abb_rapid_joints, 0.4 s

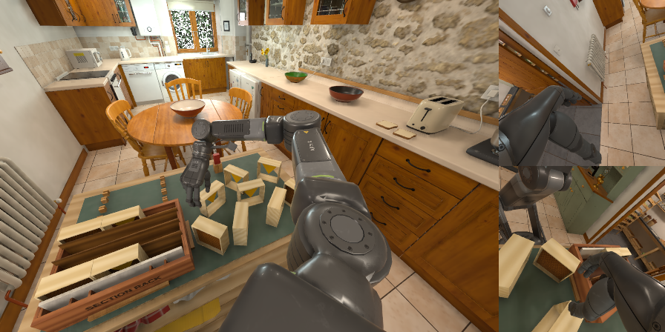R joints 92 67 -101 86 131 -81 -92, 403 -338 160, -2 3 -100, -25 97 3, 55, tips 15 12 124, 24 82 126, 7 82 125, -10 40 66, -21 39 60. L joints -15 128 36 75 118 -77 9, 460 428 530, -1 0 -100, -100 0 1, 96, tips 15 12 123, 21 -106 124, 4 -106 125, -13 -107 122, -28 -104 102. Torso joints 367. Base. Head -57 38. Camera 42 -73 622, 42 -66 -62, -84 -54 1
T_ROB_R: MoveAbsJ [92.4,67.3,-101.2,86.2,130.8,-80.8,-92.2], vmax, fine, tool0;
T_ROB_R: g_MoveTo 55.2;
T_ROB_R: Set_thumb [14.6,11.6,124.1];
T_ROB_R: Set_index [24.0,82.0,125.5];
T_ROB_R: Set_middle [6.5,81.5,125.3];
T_ROB_R: Set_ring [-10.3,40.3,65.6];
T_ROB_R: Set_little [-21.3,38.7,59.9];
T_ROB_L: MoveAbsJ [-14.5,128.1,36.3,75.3,118.3,-76.5,9.2], vmax, fine, tool0;
T_ROB_L: g_MoveTo 96.0;
T_ROB_L: Set_thumb [15.0,12.0,123.1];
T_ROB_L: Set_index [21.1,-105.7,124.2];
T_ROB_L: Set_middle [4.0,-106.2,125.3];
T_ROB_L: Set_ring [-12.5,-106.9,121.5];
T_ROB_L: Set_little [-28.1,-104.4,102.2];
Set_torso [366.8];
Set_base [0.0,0.0,0.0];
Set_head [-57.2,37.9];

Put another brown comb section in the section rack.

T_ROB_R: MoveAbsJ [92.4,67.2,-101.2,86.1,130.8,-80.8,-92.2], vmax, fine, tool0;
T_ROB_R: g_MoveTo 55.0;
T_ROB_R: Set_thumb [14.6,11.4,124.1];
T_ROB_R: Set_index [24.0,82.2,125.6];
T_ROB_R: Set_middle [6.5,81.4,125.3];
T_ROB_R: Set_ring [-10.4,40.5,65.6];
T_ROB_R: Set_little [-21.1,38.6,59.9];
T_ROB_L: MoveAbsJ [-14.5,128.1,36.3,75.3,118.2,-76.5,9.2], vmax, fine, tool0;
Set_base [3.1,2.0,-1.4];
